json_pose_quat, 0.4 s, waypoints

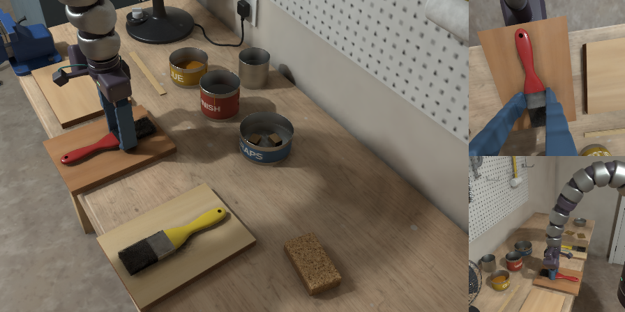R 513 125 31, 1 3 -100, -2 100 3, 50. Camera 277 -734 806, 39 59 -71, 85 -53 2
{"arm": {"position": [0.513, 0.125, 0.031], "rotation": [0.004, -0.011, 1.000, 0.014], "gripper": 0.050}}

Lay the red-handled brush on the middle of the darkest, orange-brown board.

{"arm": {"position": [0.512, 0.126, 0.030], "rotation": [0.005, -0.011, 1.000, 0.016], "gripper": 0.041}}
